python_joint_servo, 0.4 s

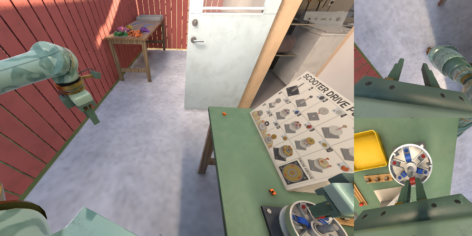R joints 114 70 -109 140 121 -99 81, 331 -268 149, 1 1 -100, -33 95 0, 14. L joints 67 90 -54 117 131 -116 -134, 369 450 182, 1 1 -100, -34 -94 -1, 48. Torso joints 323. Base. Camera 149 28 522, 67 25 -70, 35 -94 0
right.servo_j([1.995, 1.220, -1.910, 2.444, 2.106, -1.735, 1.408])
right.gripper.move(0.014)
left.servo_j([1.166, 1.565, -0.937, 2.038, 2.281, -2.031, -2.340])
left.gripper.move(0.048)
torso.move(0.323)
base.move(0.000, 0.000, 0.000)

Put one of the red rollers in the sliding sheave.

right.servo_j([1.977, 1.220, -1.913, 2.443, 2.080, -1.721, 1.403])
right.gripper.move(0.000)
left.servo_j([1.166, 1.565, -0.937, 2.038, 2.280, -2.030, -2.341])
base.move(0.000, 0.000, 0.001)
